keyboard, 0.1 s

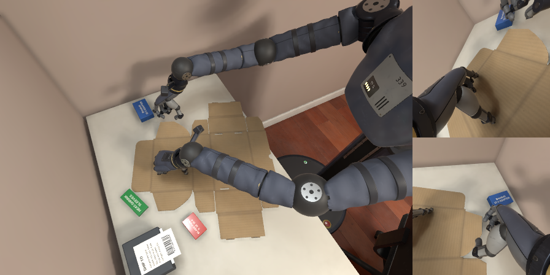R -142 713 515, 19 92 -35, -91 30 29, 28, tips 16 17 107, 16 77 108, 6 44 75, -10 40 67, -21 39 59. L -134 764 336, 1 100 -1, 95 -1 -32, 73, tips 15 12 122, 15 -108 122, 6 -43 75, -10 -40 66, -21 -39 60. Base. Camera 776, 0 85 52, 100 0 0

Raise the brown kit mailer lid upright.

R> x1 L> x15 thumb 0 0 -1
